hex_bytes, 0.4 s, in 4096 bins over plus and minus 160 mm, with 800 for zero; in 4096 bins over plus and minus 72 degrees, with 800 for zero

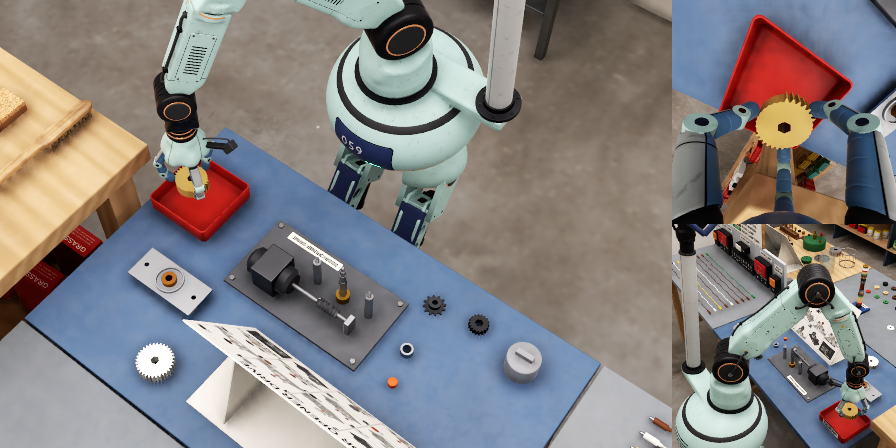R -297 1622 1167, -1 100 -1, -59 -1 -81, 64, tips 0 -40 146, 35 20 146, -35 20 146. Base. Camera 1711, 0 84 55, 100 0 0

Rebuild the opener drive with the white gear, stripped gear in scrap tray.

80E80783F800800800A5F800800800800800800800800800800800800
